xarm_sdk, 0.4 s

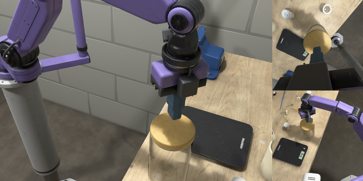R 474 331 234, 0 0 -100, 0 -100 0, 0. Camera 853 107 664, -71 26 -65, 34 94 0
arm.set_servo_cartesian([474.4, 331.4, 234.0, -179.9, -0.2, 0.1])
arm.set_gripper_position(0)

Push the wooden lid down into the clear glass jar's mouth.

arm.set_servo_cartesian([475.9, 331.7, 199.2, -179.9, -0.2, 0.1])
arm.set_gripper_position(4)
